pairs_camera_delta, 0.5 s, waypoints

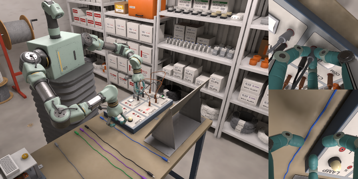R -102 204 1220, 11 80 59, 69 -48 53, 36, tips 0 -26 133, 22 13 133, -23 13 133. L 37 24 1507, 10 96 28, -37 -22 90, 6, tips 0 9 144, 11 -7 146, -9 -6 145. Base. Camera 841, -1 -86 -50

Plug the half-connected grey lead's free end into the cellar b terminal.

R: position x=+0 y=+0 z=+0 rotation rx=+0.0 ry=-0.1 rz=+0.1 grip=+1 thumb thumb_x=+0 thumb_y=+0 thumb_z=+1 index index_x=+0 index_y=+0 index_z=+0 middle middle_x=+0 middle_y=+0 middle_z=+0 | L: position x=-1 y=+8 z=+6 rotation rx=+0.9 ry=-0.4 rz=+0.6 grip=+2 thumb thumb_x=+0 thumb_y=-15 thumb_z=-8 index index_x=-24 index_y=+15 index_z=-17 middle middle_x=+23 middle_y=+14 middle_z=-17 | base forward=+0 left=+0 turn_left=+0.0
